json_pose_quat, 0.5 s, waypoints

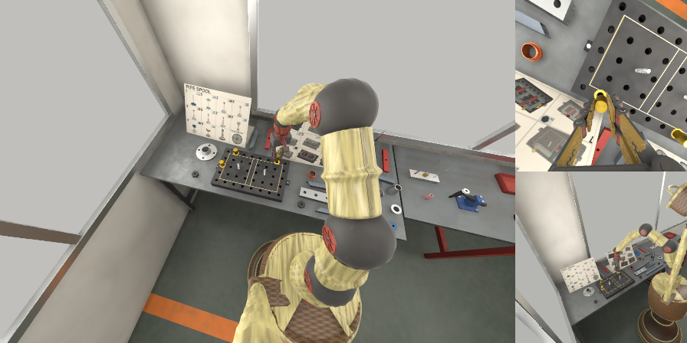R 591 124 102, 0 0 -100, -33 94 0, 23. Base. Camera 45 198 891, 49 3 -87, 7 -100 0
{"arm": {"position": [0.591, 0.124, 0.102], "rotation": [0.002, 0.169, -0.986, 0.002], "gripper": 0.023}, "base": [0.000, 0.000, 0.000]}

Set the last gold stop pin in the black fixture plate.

{"arm": {"position": [0.592, 0.121, 0.093], "gripper": 0.013}}
